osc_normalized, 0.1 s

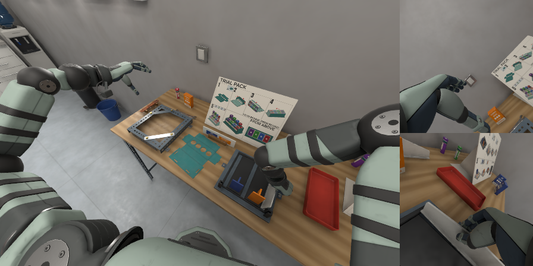R 399 -247 61, 22 5 -97, -31 -94 -11, 0, tips 12 31 104, 20 44 105, 5 44 104, -8 36 47. L 564 353 372, 51 -33 -80, -74 31 -60, 81, tips 13 10 103, 18 -89 104, 3 -89 105, -11 -90 102. Base. Camera 130 18 635, 64 15 -75, 23 -97 0

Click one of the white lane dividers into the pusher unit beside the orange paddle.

[0.008, 0.012, -0.009, -0.037, 0.041, 0.000, 1.00, 0.000, 0.000, 0.000, 0.000, 0.000, 0.000, 0.000, 0.000, 0.000, 0.000, 0.000, 0.000, 0.001, 0.005, -0.002, 0.000, 0.000, 0.000, -1.00, 0.000, 0.000, 0.000, 0.000, 0.000, 0.000, 0.000, 0.000, 0.000, 0.000, 0.000, 0.000, 0.000, 0.000, 0.000]
